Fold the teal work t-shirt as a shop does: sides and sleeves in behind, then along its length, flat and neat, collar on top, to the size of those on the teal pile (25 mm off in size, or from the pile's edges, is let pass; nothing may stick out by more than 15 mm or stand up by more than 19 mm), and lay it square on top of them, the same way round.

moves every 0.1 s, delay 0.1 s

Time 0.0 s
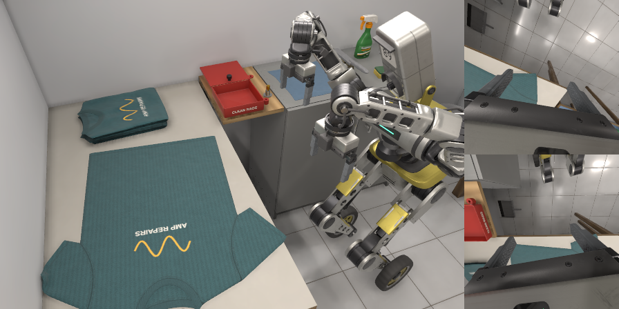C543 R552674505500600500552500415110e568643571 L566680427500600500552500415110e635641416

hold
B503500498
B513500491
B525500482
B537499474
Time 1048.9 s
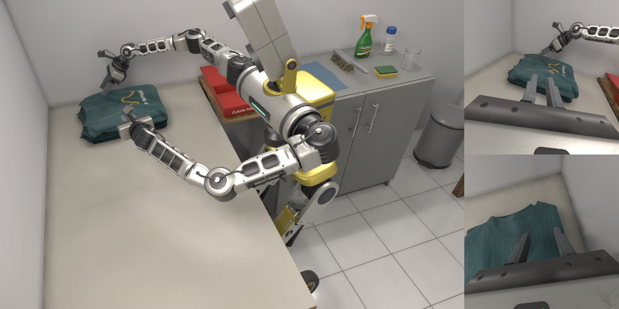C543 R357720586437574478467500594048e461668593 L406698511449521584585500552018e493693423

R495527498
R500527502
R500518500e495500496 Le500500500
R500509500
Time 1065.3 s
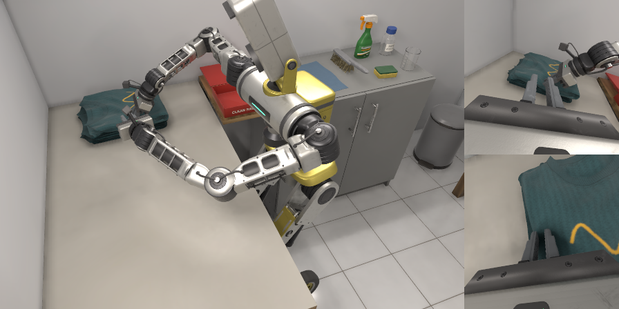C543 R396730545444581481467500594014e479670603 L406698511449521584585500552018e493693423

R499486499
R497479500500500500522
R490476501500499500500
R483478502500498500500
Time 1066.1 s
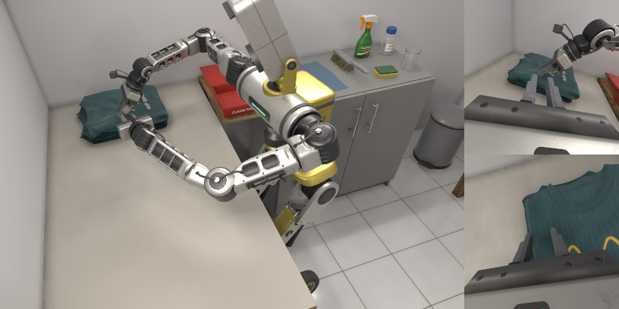C543 R385723546445581479464500593036e472669600 L406698511449521584585500552018e493693423

R497524501
R499518500
R501510500
R501503500
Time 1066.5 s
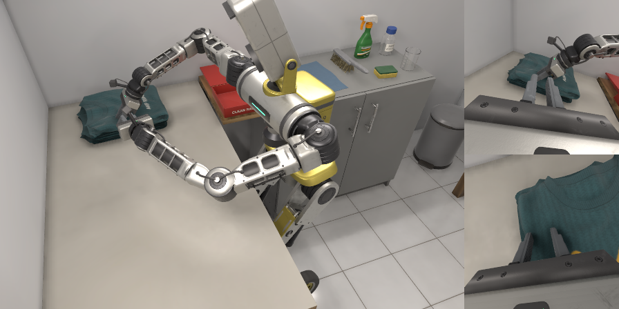C543 R384730546445581479464500593036e471669600 L406698511449521584585500552018e493692423

R501496500
R500488500500499499500
R496480498500497500500
R491477496500495500500
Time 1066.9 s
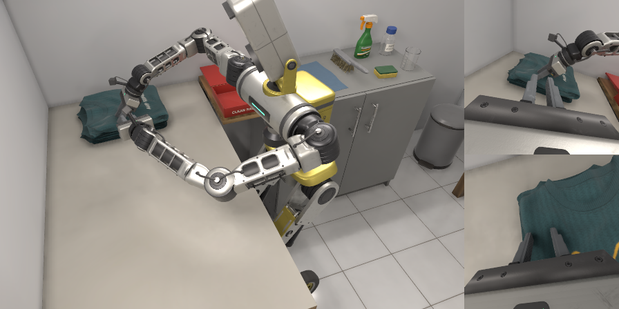C543 R384725546445581478462500593036e471669600 L406698511449521584585500552018e493693423

R482483492500494500500
R476494489500493500500
R483511492
R494524498
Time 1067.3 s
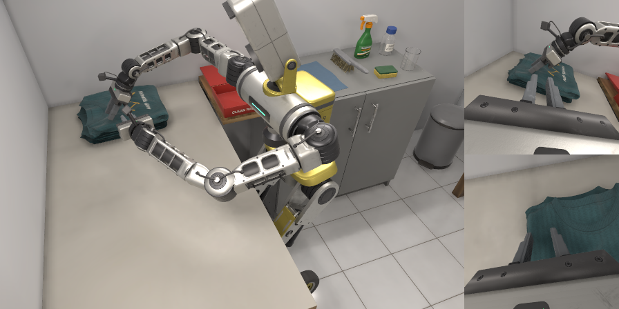C543 R376723542448581473454500589036e464668596 L406698511449521584585500552018e493693423

R500524501
R501518500
R501510500
R500503501
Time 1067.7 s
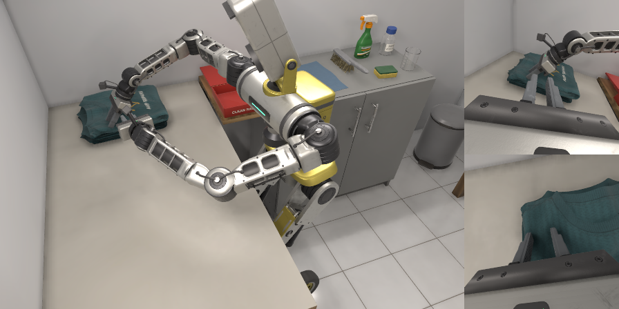C543 R376730542447581473455500589036e463668595 L406698511449521584585500552018e493692423

R500495501
R500487500
R500478500
R498473499500498500506
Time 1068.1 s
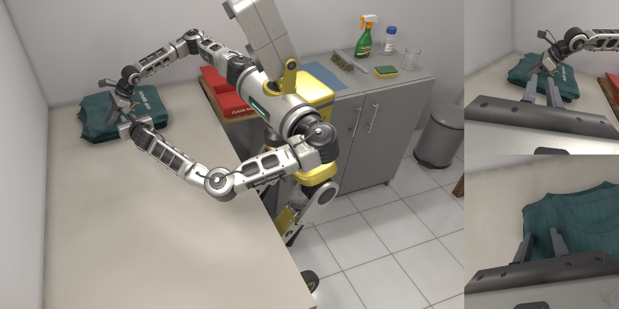C543 R376725542448581473455500589036e464668595 L406698511449521584585500552018e493693423

R490476496500493499500
R480482493501488498500
R480491493501488499500e482493484
R486499495500492500500e487494489 Le501499500
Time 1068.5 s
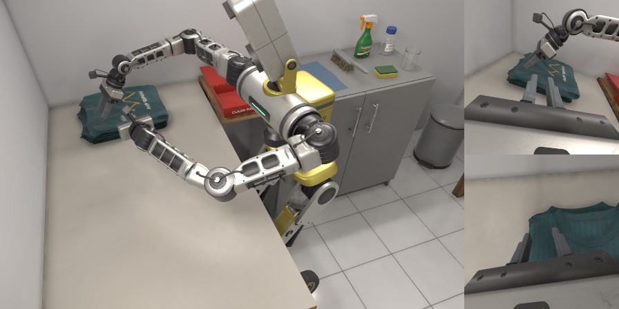C543 R369717540453582467442500582042e459666591 L406698511449521584585500552018e493692423

R492502498500496500500
R496502499
R498501499 L500500500
hold
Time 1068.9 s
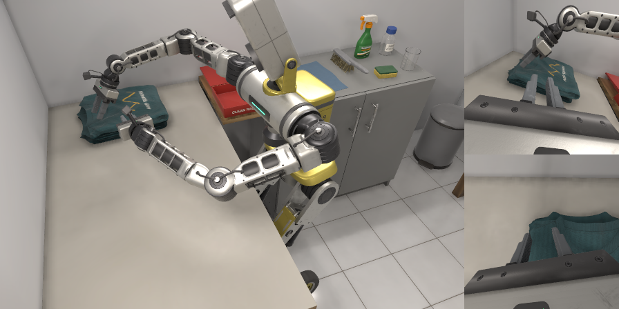C543 R367718539455582465439500579042e456665589 L406698511449521584585500552018e493692423

hold
R500510500
R500519500
R500523500
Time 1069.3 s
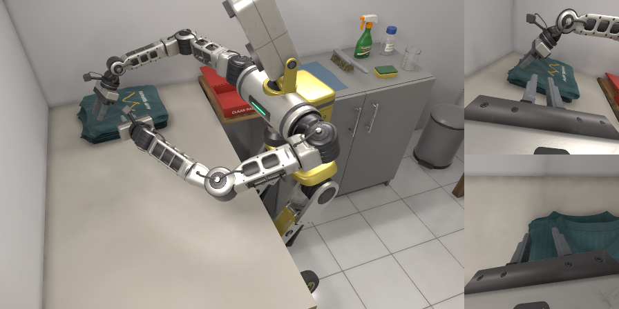C543 R367722539455582465439500580042e456666589 L406698511449521584585500552018e493692423

R500523500
R500519500
R500514500
R500509500
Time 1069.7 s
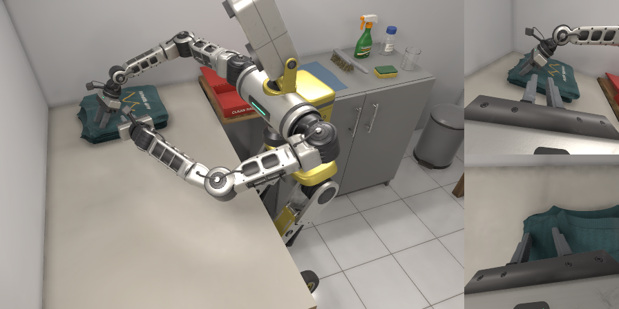C543 R367730539455582465439500580042e455667588 L406698511449521584585500552018e493692423

R500506500
R499505500500500500500
R497505499
R496504499
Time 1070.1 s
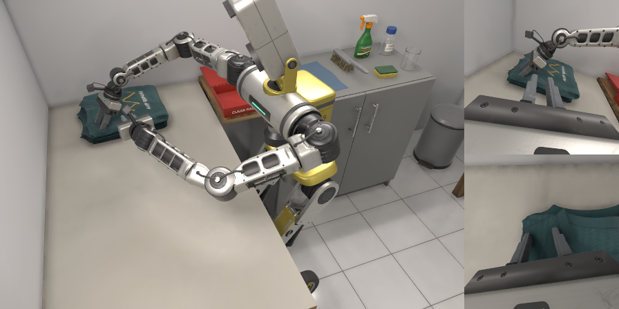C543 R366731539454582465439500580042e455668587 L406698511449521584585500552018e493692423

R495504498
R493504498
R493504498
R493504498
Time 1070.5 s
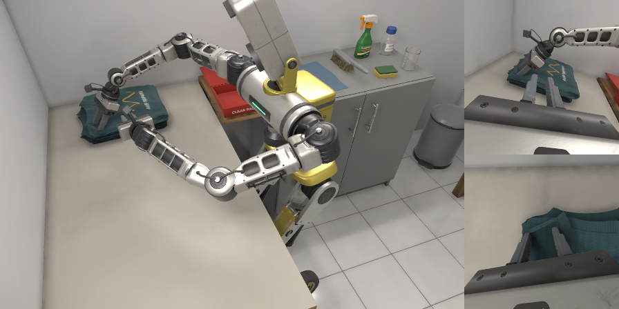C543 R364731538455582465439501579042e453668586 L406698511449521584585500552018e493692423

R493504498
R495504498
R496504499
hold
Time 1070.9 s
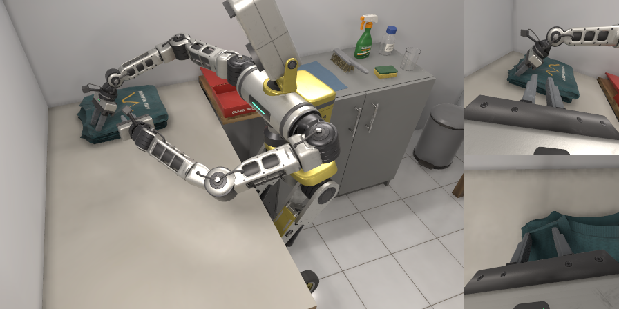C543 R362731537454582465439500579042e451668584 L406698511449521584585500552018e493692423

hold
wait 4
R499500500
R499495500
R500488501
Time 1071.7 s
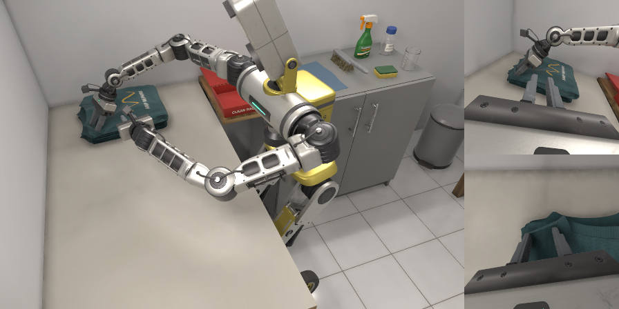C543 R362731537455582465439500579042e451668584 L406698511449521584585500552018e493692423

R500480502
R499478507500502501500
R496479513499504501503
R493481525499507501500
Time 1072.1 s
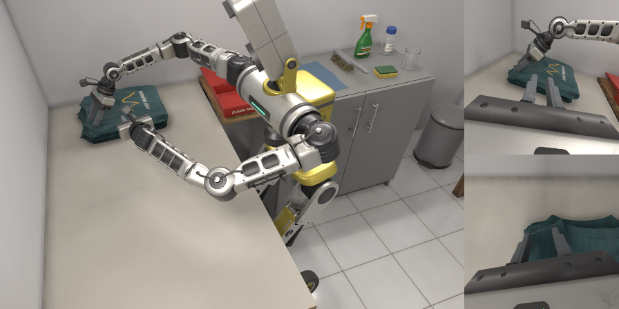C543 R362723540453582466441500581042e453666586 L406698511449521584585500552018e493692423

R489482536499511502506
R487491542499513502500
R487501543499513502500
R490510532499509502500
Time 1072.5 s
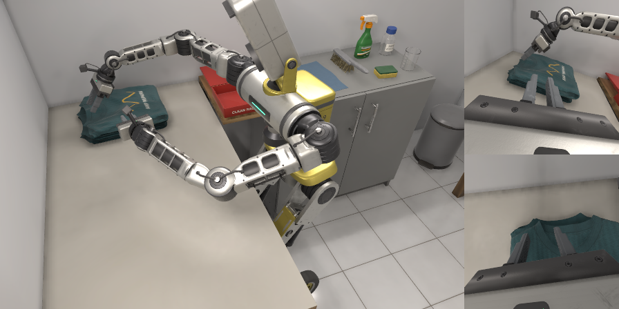C543 R357717556446580473455500589049e456666589 L406698511449521584585500552018e493692423

R494514519500505501500
R497512508500503500500
R499508502
R500504500
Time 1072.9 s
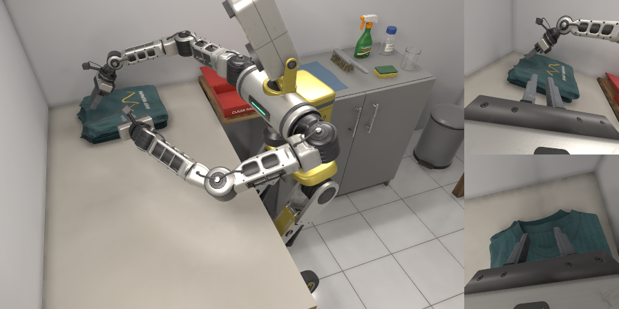C543 R355722563443579477462500593049e456667589 L406698511449521584585500552018e493692423

hold
hold
R498508499
R496515498
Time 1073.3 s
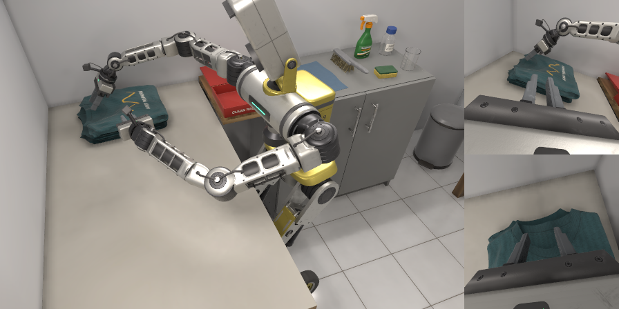C543 R354723563443579477462500593049e455668588 L406698511449521584585500552018e493692423

R496518498
R498517499
R499513500
R499509500
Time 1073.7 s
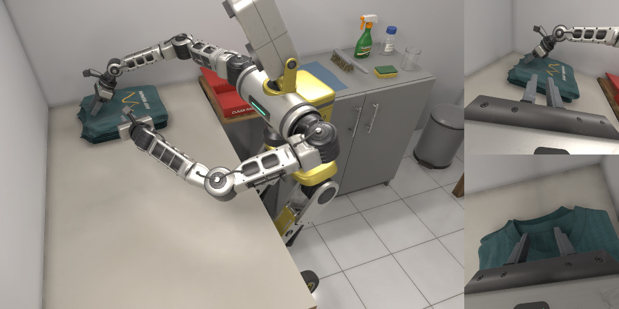C543 R353730562443579477462500593049e453669586 L406698511449521584585500552018e493692423

R499505500
R499502500
R497502499500500500500
R495502498
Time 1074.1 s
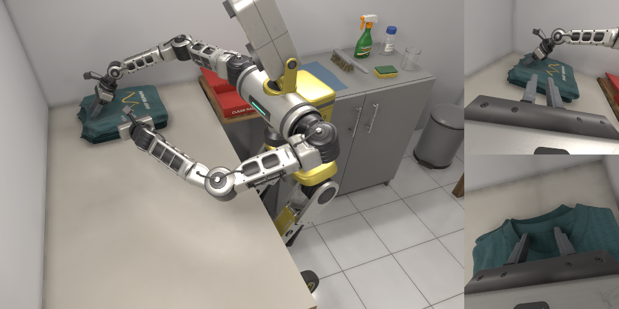C543 R353732562443579477462500593049e453670585 L406698511449521584585500552018e493692423

R494502497
R494502497
R496502497
R497502497
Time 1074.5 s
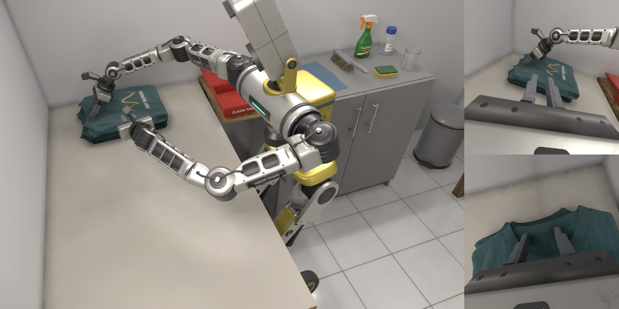C543 R350732562443579477462500593049e451670583 L406698511449521584585500552018e493692423

R498502498
hold
hold
R499502499
R498502498
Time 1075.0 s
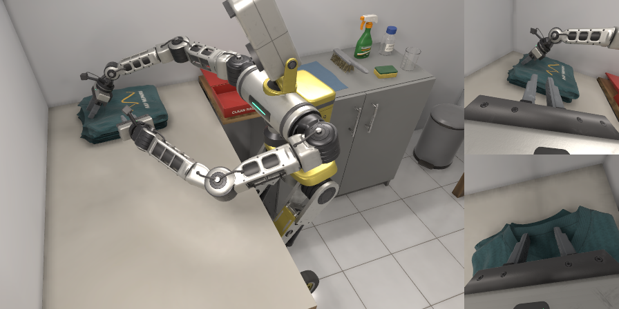C543 R350732561443579477462500593049e450670583 L406698511449521584585500552018e493692423

R496503497
R495503497
R494502497
R494502496
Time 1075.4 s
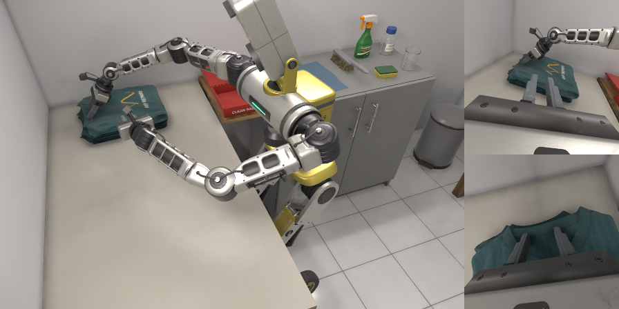C543 R348732561443579477463500593049e449671581 L406698511449521584585500552018e493692423

R495503496
R496502497
hold
hold
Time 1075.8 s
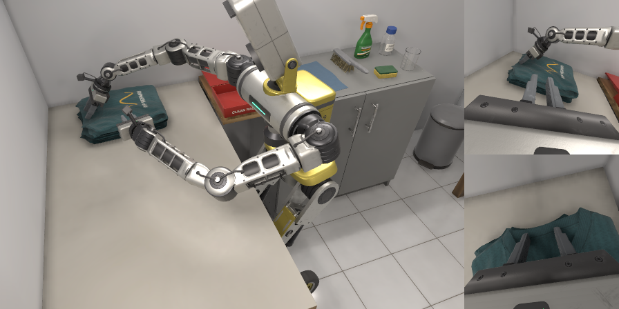C543 R347732560443579477463500593049e448671579 L406698511449521584585500552018e493692423

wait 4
R500500498
R500496499
R500488499
R500481499
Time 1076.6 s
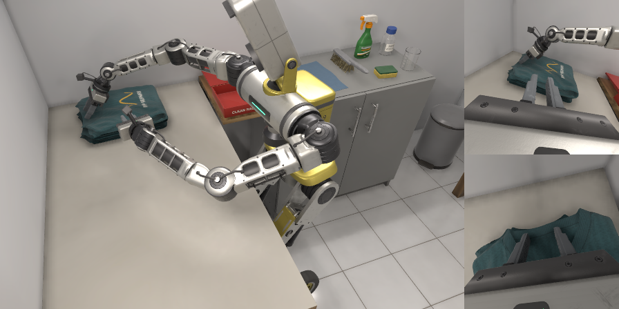C543 R347730560443579477462500593049e448670580 L406698511449521584585500552018e493692423

R501483500
R503487498500499500496
R506484494
R511479489500499499490
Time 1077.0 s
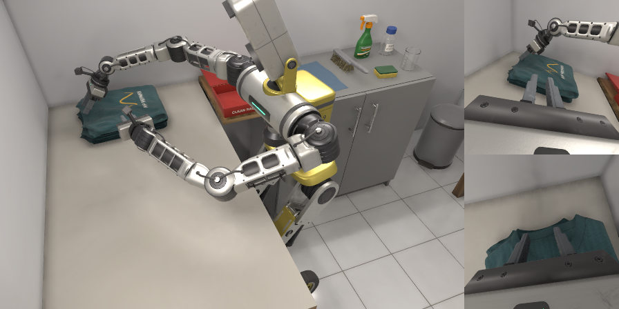C543 R348723559443579476462500592045e450668582 L406698511449521584585500552018e493692423

R518478481501498498500
R524481474501497498489
R527487471501497498500
R528493470501497498492
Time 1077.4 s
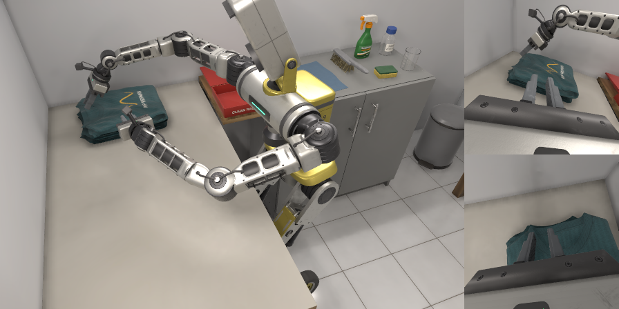C543 R356714550446580476459500591024e455665587 L406698511449521584585500552018e493692423

R525499472500497498500
R520502476500497498500
R514504483
R508504490500499500500
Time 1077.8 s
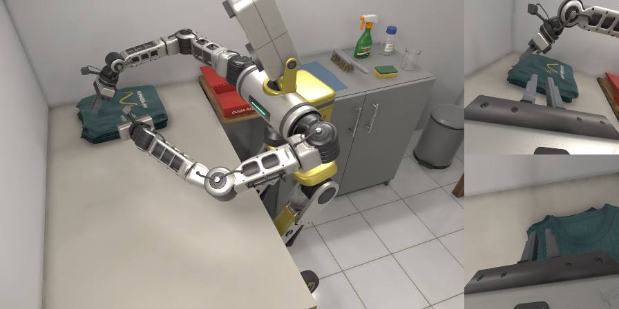C543 R366714538449582474455500589016e457665589 L406698511449521584585500552018e493692423

R503503496
R501501499500499500497
hold
hold
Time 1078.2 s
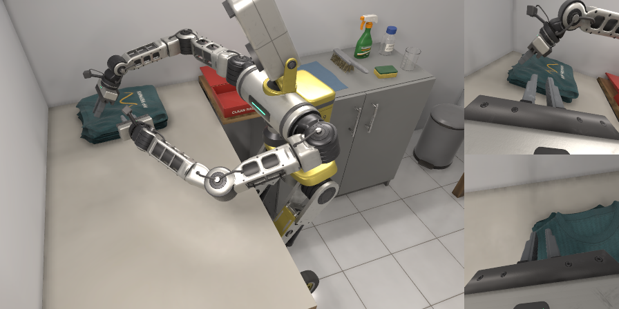C543 R368715537449582474454500589013e457666589 L406698511449521584585500552018e493692423

hold
hold
R496506496500495500500
R492512492500489500500
R491517490500485499500e489499488
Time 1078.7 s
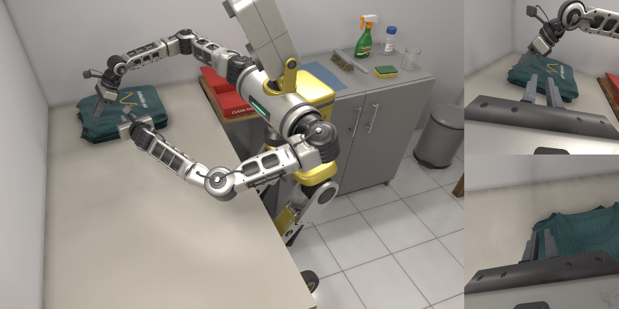C543 R367716536450582471449500586013e455666588 L406698511449521584585500552018e493692423

R492519490500484500500e489501487
R494521493500486501500e490504490
R496522496500489500500e492506491
R498519498500494500500
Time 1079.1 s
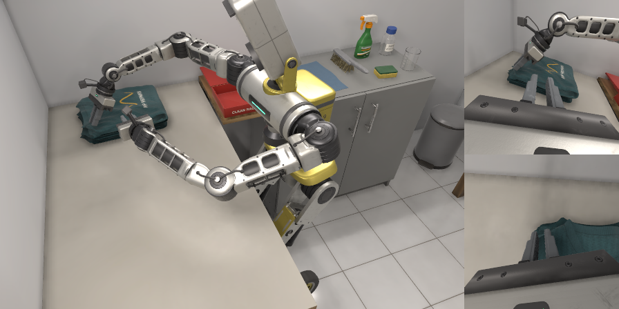C543 R363725532458582461432500573013e450667583 L406698511449521584585500552018e493692423

R499516499
R500511500
R500507500
R500505500
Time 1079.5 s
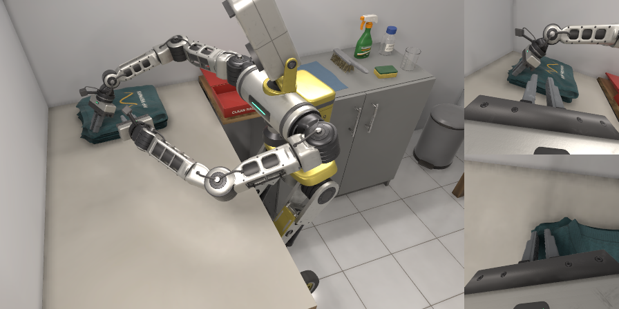C543 R363731532459582459429500571013e449669582 L406698511449521584585500552018e493692423

R499504499
R498503498
R496503498
R495503498
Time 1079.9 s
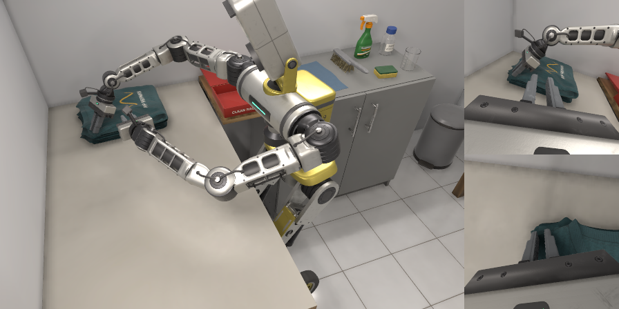C543 R362731531459582459429500571013e449669581 L406698511449521584585500552018e493692423

R495503498
R496502498
R497502499
hold
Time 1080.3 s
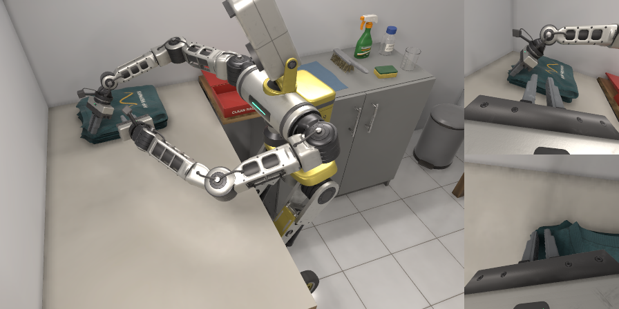C543 R360732530459582459429500571013e447669579 L406698511449521584585500552018e493692423

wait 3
R499503500
R498503499
R497503499
R496503498
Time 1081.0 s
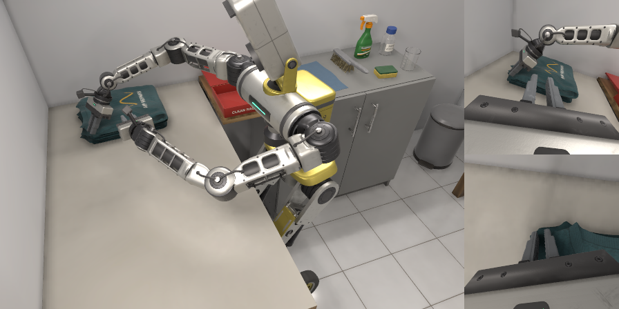C543 R360732530459582459429500571013e447669578 L406698511449521584585500552018e493692423

R496502498
R497502499
R498501499
hold
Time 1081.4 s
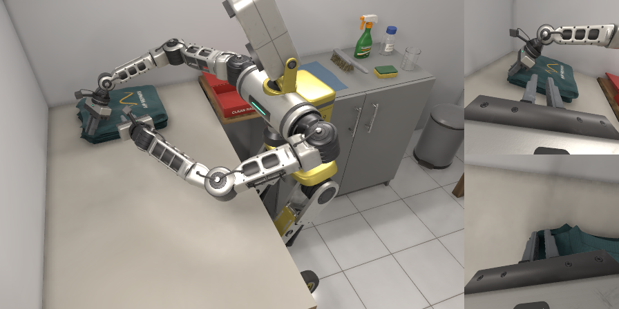C543 R358732529459582459429500571013e446670577 L406698511449521584585500552018e493692423

R499501500
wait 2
R499498500
R500494500
R500487501
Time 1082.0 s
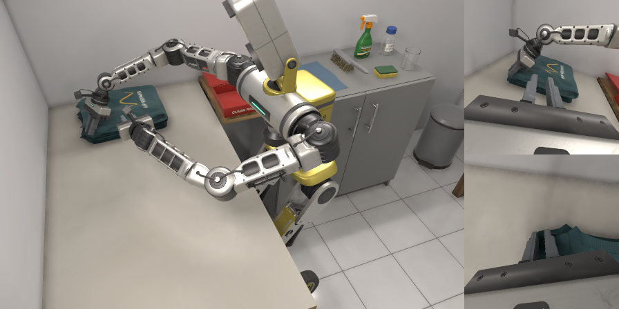C543 R358732529460582460429500571013e446669577 L406698511449521584585500552018e493692423

R500481502500501500500
R500484501500502500500
R500489501500501500504
R501486503501502499500
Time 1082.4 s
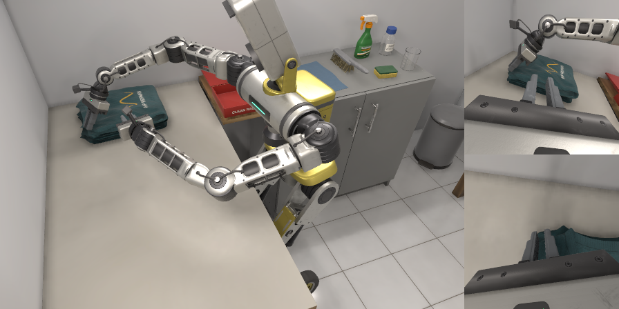C543 R358725530459582460430500572013e447667578 L406698511449521584585500552018e493692423

R501479506501503499514
R503473510502505498500
R504468516502506497524
R506464522503508496500
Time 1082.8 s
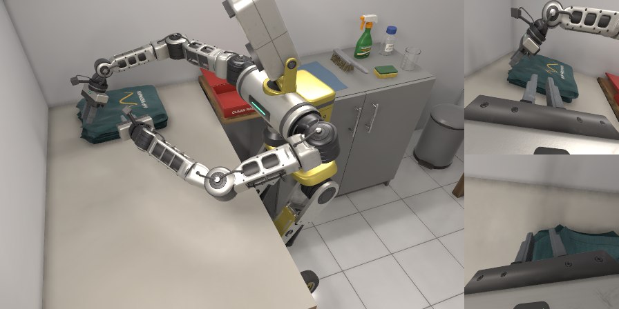C543 R359715533459584465435500576046e449664581 L406698511449521584585500552018e493692423

R508464527503510496524
R508467528503510496500
R508472527503509496516
R506478522502508496500
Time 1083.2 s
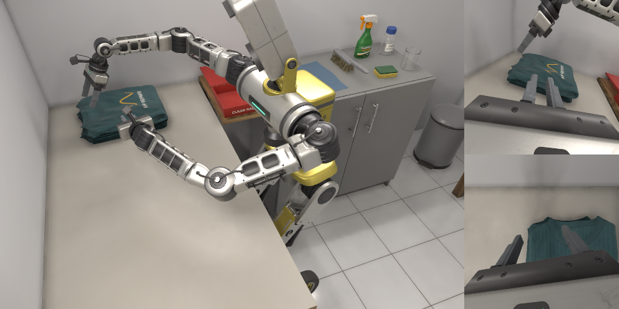C543 R363700545459588474446500584092e452660585 L406698511449521584585500552018e493692423

R505484518502506497505
R503490513501504498500
R502494508501503499500
hold
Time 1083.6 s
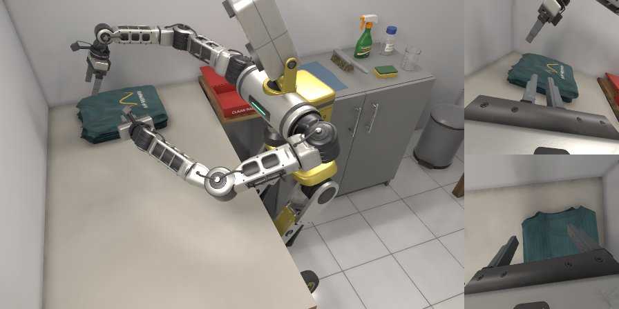C543 R365693552461590479454500589100e453659586 L406698511449521584585500552018e493692423

hold
hold
R500500500
R501500500
R507500502
